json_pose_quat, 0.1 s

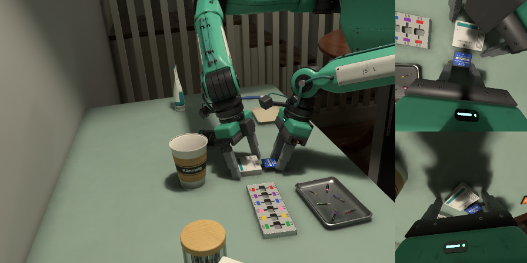R 661 -152 16, -4 27 -96, -99 -16 0, 98. L 611 -91 20, 26 -24 -93, -68 -73 0, 42. Camera 1293 337 500, -63 -65 -43, -68 73 -10
{"right": {"position": [0.661, -0.152, 0.016], "rotation": [0.090, -0.755, 0.641, 0.105], "gripper": 0.098}, "left": {"position": [0.611, -0.091, 0.020], "rotation": [0.066, 0.915, -0.360, 0.169], "gripper": 0.042}}

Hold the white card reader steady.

{"right": {"position": [0.661, -0.152, 0.015], "rotation": [0.092, -0.756, 0.640, 0.102], "gripper": 0.076}, "left": {"position": [0.614, -0.094, 0.016], "rotation": [0.066, 0.915, -0.359, 0.169], "gripper": 0.030}}
